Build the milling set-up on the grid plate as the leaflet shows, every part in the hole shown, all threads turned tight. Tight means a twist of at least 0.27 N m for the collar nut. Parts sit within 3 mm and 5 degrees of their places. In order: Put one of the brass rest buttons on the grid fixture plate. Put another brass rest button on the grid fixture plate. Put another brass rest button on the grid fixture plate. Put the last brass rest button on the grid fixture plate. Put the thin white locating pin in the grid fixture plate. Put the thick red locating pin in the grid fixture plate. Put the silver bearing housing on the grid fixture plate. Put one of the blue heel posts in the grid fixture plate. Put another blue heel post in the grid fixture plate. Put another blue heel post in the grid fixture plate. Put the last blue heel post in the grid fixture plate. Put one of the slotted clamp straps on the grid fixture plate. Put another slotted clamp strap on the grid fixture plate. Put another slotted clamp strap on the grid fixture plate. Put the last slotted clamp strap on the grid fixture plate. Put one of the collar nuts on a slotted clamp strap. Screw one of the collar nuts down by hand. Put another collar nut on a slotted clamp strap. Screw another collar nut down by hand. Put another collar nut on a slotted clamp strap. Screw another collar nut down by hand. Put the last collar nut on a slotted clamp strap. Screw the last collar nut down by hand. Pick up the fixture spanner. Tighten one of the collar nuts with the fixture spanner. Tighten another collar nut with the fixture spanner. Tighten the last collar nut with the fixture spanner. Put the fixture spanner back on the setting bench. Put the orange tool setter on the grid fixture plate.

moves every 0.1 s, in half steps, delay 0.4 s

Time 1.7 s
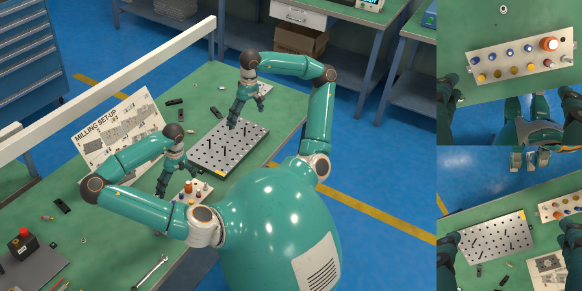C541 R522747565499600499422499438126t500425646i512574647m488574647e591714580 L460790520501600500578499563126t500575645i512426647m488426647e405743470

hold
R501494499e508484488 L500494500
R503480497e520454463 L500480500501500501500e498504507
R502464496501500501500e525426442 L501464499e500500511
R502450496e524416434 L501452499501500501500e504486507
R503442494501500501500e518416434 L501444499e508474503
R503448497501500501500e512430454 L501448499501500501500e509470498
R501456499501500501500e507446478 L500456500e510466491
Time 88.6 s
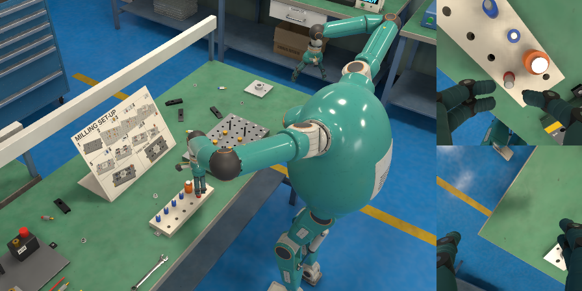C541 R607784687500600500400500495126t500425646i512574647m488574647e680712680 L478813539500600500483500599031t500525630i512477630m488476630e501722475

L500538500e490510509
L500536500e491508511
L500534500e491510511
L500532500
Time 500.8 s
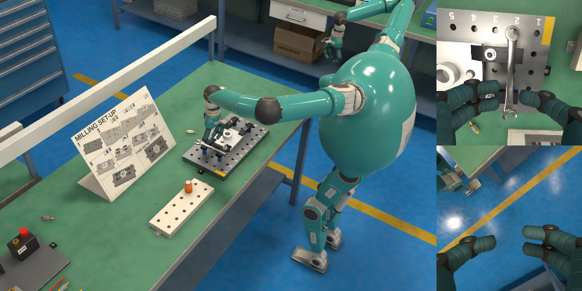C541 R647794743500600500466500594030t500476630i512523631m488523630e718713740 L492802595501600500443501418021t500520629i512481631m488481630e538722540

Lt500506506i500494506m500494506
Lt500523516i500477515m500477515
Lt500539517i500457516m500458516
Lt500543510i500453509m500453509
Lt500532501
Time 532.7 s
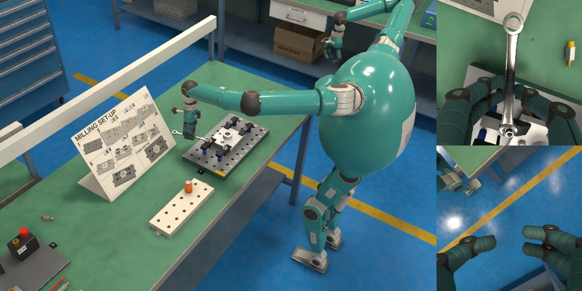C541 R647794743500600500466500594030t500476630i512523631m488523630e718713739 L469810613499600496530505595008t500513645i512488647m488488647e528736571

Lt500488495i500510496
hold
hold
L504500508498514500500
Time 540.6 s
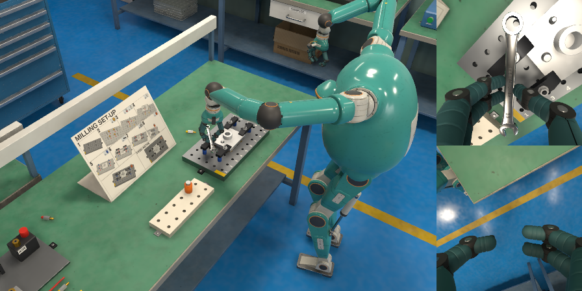C541 R624794735500600500448500585030t500476630i512523631m488523630e697713745 L491802594494600498598506519008t500513645i512488646m488488646e541730543

B489509571
B490508565
B491508558
B493507549
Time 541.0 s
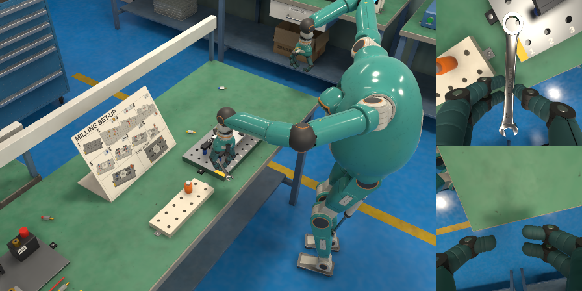C541 R600794721500600500429500571030t500476630i512523631m488523630e670713747 L503802553494600497591506541008t500513645i512488646m488488646e563730515

B495505539
B496503528
B498502516
hold
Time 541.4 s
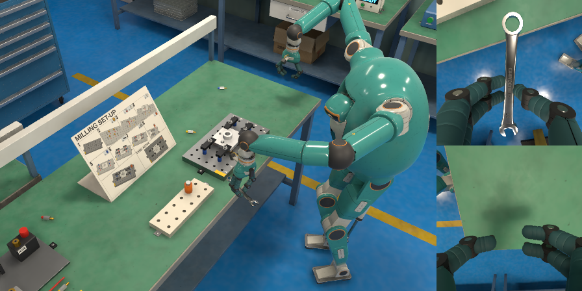C541 R584794704500600500417500556030t500476630i512523631m488523630e646713744 L521802521495600496582506558008t500513645i512488646m488488646e589730494

hold
hold
hold
hold
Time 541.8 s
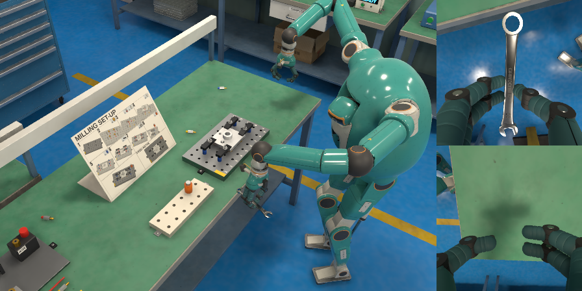C541 R578794698500600500413500550030t500476630i512523631m488523630e635713740 L529802510495600496577506563008t500513645i512488646m488488646e601730487

L504488514502486501500
L506482531502470501500
L509490549503454503500
L512500564503442503500
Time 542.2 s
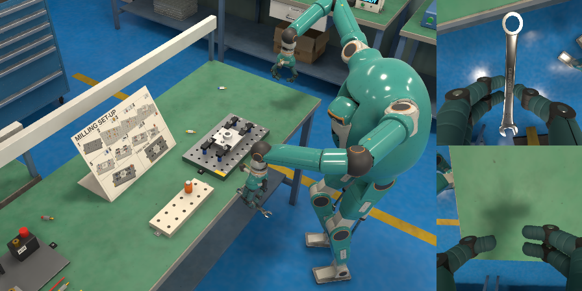C541 R578794698500600500413500550030t500476630i512523631m488523630e635712740 L529802510495600496577506563008t500513645i512488646m488488646e601730487

L514502568504436501500
L514504568504436501500
L514504568504434501500
L514502568504434501500
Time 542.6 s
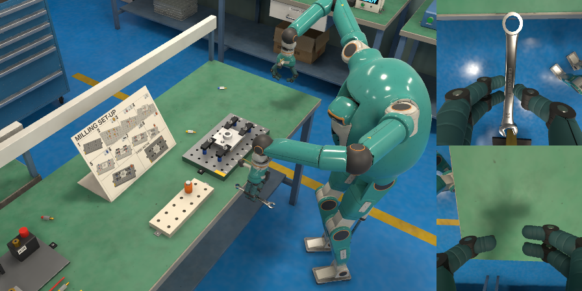C541 R578794698500600500413500550030t500476630i512523631m488523630e635712740 L531800518495600496557506582008t500513645i512488646m488488646e600729488

L514502568504434501500
L514504571504434501500e479494526
L514504568506434499500
L514502568506434499500
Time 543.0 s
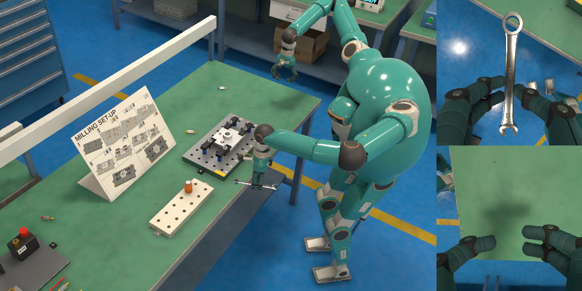C541 R578794698500600500413500550030t500476630i512523631m488523630e635712740 L534801533496600497511503599008t500513645i512488646m488488646e597729491

L514502568503434500500
L514504568503434500500
L514504568503434500500
L514502568503434500500
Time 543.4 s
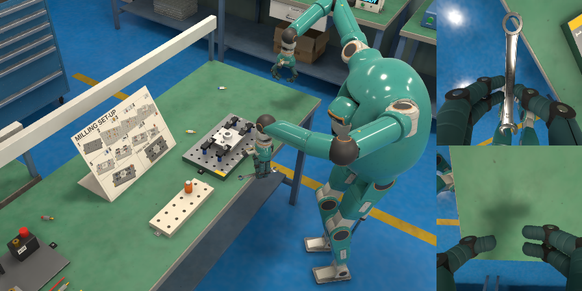C541 R578794698500600500413500550030t500476630i512523631m488523630e635712740 L537802549497600499462500592008t500513645i512488646m488488646e592728497

L514502568504434498500
L514504568504434498500
L513504570503434500500
L514502568503434500500
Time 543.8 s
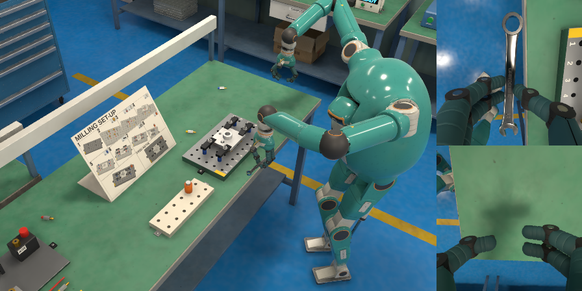C541 R578794698500600500413500550030t500476630i512523631m488523630e635712740 L540802564497600499422498562008t500513645i512488646m488488646e587729505

L514502568503434500500
L514502568504434498500e483496553
L514504568503434497500
L514502568501434498500
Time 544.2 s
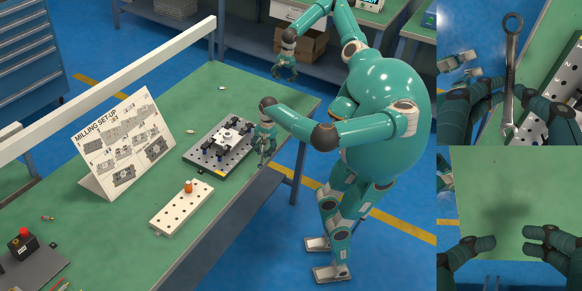C541 R578794698500600500413500550030t500476630i512523631m488523630e635712740 L544803580498600501401498517008t500513645i512488646m488488646e582730514

L516506569503434497500
L514504568504434498500
L514502568501434498500
L514502568501434498500
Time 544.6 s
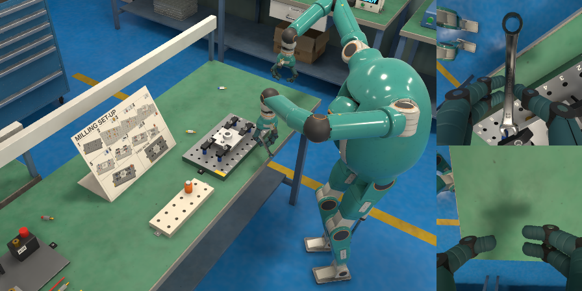C541 R578794698500600500413500550030t500476630i512523631m488523630e635713740 L547804595499600502406500467008t500513645i512488646m488488646e578729525

L514506568503434497500
L513510567503438497500
L510518554501450498500
L508524538501462498500
